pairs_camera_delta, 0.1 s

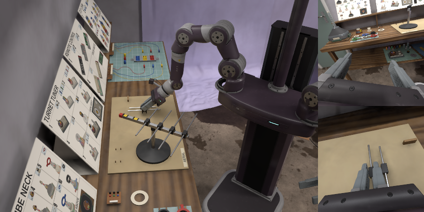R -79 5 1695, -75 57 34, -9 -60 80, 15. L 560 322 1180, -97 24 4, -3 -28 96, 94. Base. Camera 1075, 1 -80 -60

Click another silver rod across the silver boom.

R: position x=+1 y=-22 z=-25 rotation rx=-0.2 ry=-3.4 rz=-2.6 grip=-15 | L: position x=+0 y=+0 z=+0 | base forward=+0 left=+0 turn_left=+0.0
